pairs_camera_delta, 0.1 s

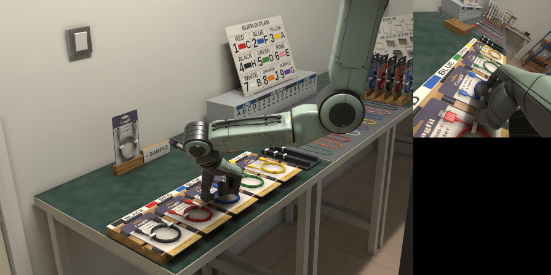R 28 174 1360, -11 90 43, 72 -22 66, 12, tips 22 35 129, 23 77 131, 8 54 86, -13 50 76. Base. Camera 679, -4 -93 -37

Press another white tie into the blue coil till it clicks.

position x=+1 y=-11 z=-2 grip=-1 thumb thumb_x=+0 thumb_y=+1 thumb_z=+0 index index_x=+0 index_y=+0 index_z=+0 middle middle_x=+0 middle_y=-1 middle_z=+3 ring ring_x=+0 ring_y=-2 ring_z=+3 | base forward=+0 left=+0 turn_left=+0.0
